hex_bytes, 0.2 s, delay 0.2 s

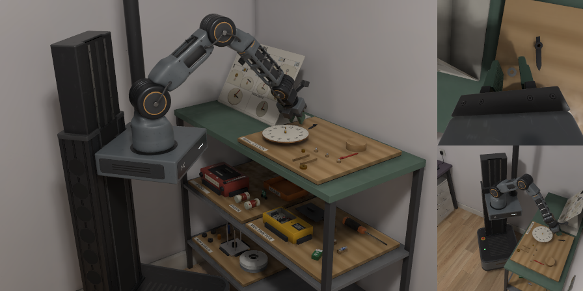R 277 713 1933, 35 81 47, 80 0 -60, 32. Base. Camera 765, -1 39 92, 100 4 0

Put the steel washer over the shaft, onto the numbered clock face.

7F880080A800800800FB5800800800
